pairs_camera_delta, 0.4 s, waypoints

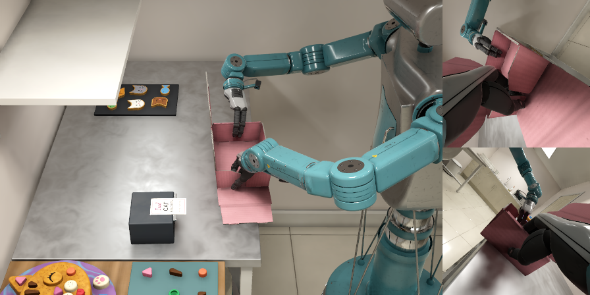R 51 -45 1885, -7 98 17, 10 18 -98, 5, tips 15 39 122, 20 59 124, 4 59 124. L 38 100 1715, -41 73 55, 4 62 -79, 0, tips 14 -38 124, 20 -49 125, 5 -51 124. Base. Camera 2015, 0 -80 -60

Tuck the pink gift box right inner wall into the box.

R: position x=-2 y=+7 z=+2 rotation rx=+23.5 ry=+1.2 rz=+2.8 grip=-5 thumb thumb_x=+3 thumb_y=+20 thumb_z=-8 index index_x=+0 index_y=-14 index_z=-6 middle middle_x=+0 middle_y=-5 middle_z=-3 | L: position x=+0 y=+16 z=+8 rotation rx=-1.0 ry=+0.6 rz=-0.8 thumb thumb_x=+5 thumb_y=-30 thumb_z=-14 index index_x=-1 index_y=+21 index_z=-11 middle middle_x=+0 middle_y=+5 middle_z=-3 | base forward=+0 left=+0 turn_left=+0.0
